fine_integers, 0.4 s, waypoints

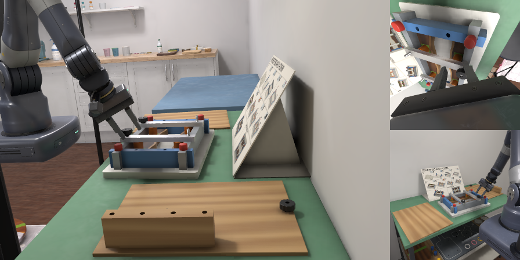R 430 -112 108, 34 32 -89, -87 -26 -42, 41. Base. Camera 723 -1046 379, -11 95 -28, 99 9 -7
43031,-11223,10821,-21728,15453,-1249,4059,0,0,0

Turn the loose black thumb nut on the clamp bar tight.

42468,-10371,15712,-23048,16418,-784,4000,-9,2,4
